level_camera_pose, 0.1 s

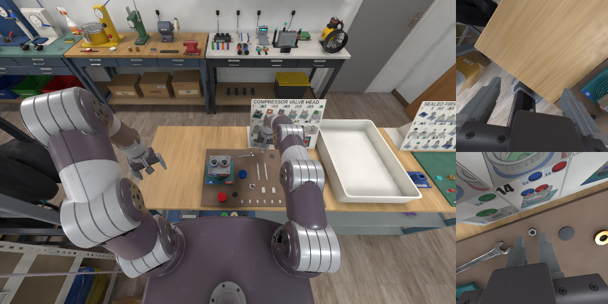R 211 803 587, 0 100 -1, 98 0 -18, 22. L -330 645 349, 0 100 1, 87 0 49, 94. Base. Head 0 55. Camera 861, 0 82 57, 100 0 0
R553701397500600499598500482022 L418661337500600501587500549094 B500500500 E500500

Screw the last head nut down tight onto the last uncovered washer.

R553704397500600499597500475023
